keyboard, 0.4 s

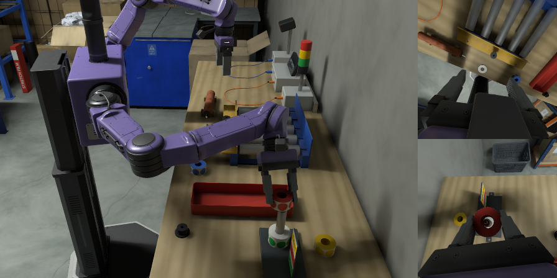R 185 629 727, 9 79 -60, -99 -1 -16, 54. L 53 498 1314, 0 100 0, 20 0 -98, 94. Base. Camera 1649, 0 53 85, 100 0 0

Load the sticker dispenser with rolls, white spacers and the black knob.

R> f1 x10
